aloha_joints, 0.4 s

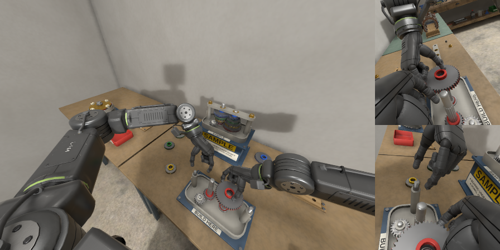R joints 96 45 -105 129 79 -43 57, 373 -14 145, -37 23 -90, 75 64 -15, 37, tips 12 6 105, 12 72 105, 5 38 52, -8 36 47, -18 35 42. L joints 83 48 -85 107 124 -71 -31, 396 92 175, -39 0 -92, 1 100 0, 32, tips 13 -8 105, 13 -69 105, 5 -37 62, -8 -34 55, -18 -32 50. Torso joints 773. Base. Camera 134 34 576, 72 31 -62, 39 -92 0
[1.457, 0.840, -1.484, 1.860, 2.164, -1.241, -0.544, 0.40, 0.013, -0.008, 0.105, 0.013, -0.069, 0.105, 0.005, -0.037, 0.062, -0.008, -0.034, 0.055, -0.018, -0.032, 0.050, 1.675, 0.784, -1.831, 2.243, 1.381, -0.753, 0.988, 0.45, 0.012, 0.006, 0.105, 0.012, 0.072, 0.105, 0.005, 0.038, 0.052, -0.008, 0.036, 0.047, -0.018, 0.035, 0.042, 0.773, 0.000, 0.000, 0.000]

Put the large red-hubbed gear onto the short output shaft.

[1.457, 0.840, -1.484, 1.860, 2.164, -1.240, -0.544, 0.39, 0.013, -0.008, 0.105, 0.013, -0.069, 0.105, 0.005, -0.037, 0.062, -0.008, -0.034, 0.055, -0.018, -0.032, 0.049, 1.613, 0.774, -1.858, 2.225, 1.299, -0.725, 1.001, 0.26, 0.014, 0.026, 0.103, 0.014, 0.051, 0.103, 0.005, 0.038, 0.052, -0.008, 0.036, 0.047, -0.018, 0.035, 0.043, 0.774, 0.000, 0.000, 0.000]
